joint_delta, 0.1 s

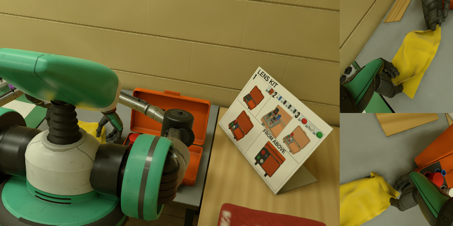R joints 85 5 -86 72 72 -91 127, 498 99 26, -28 46 -84, 43 -72 -54, 27, tips 15 26 124, 21 68 125, 4 68 125, -13 68 122, -28 71 109. L joints 40 63 -34 100 72 -66 -6, 515 311 22, -16 5 -99, -85 50 17, 28, tips 15 -26 125, 21 -68 125, 4 -68 125, -12 -69 122, -28 -71 109. Torso joints 206. Base. Camera -478 -336 950, 78 14 -60, 21 -98 5

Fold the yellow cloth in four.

R501505502511501496505508t500496500i500503500m500504500r500504500l500503500 L496508504509504500504507t500504500i500497500m500496500r500497500l500497500 B500500500
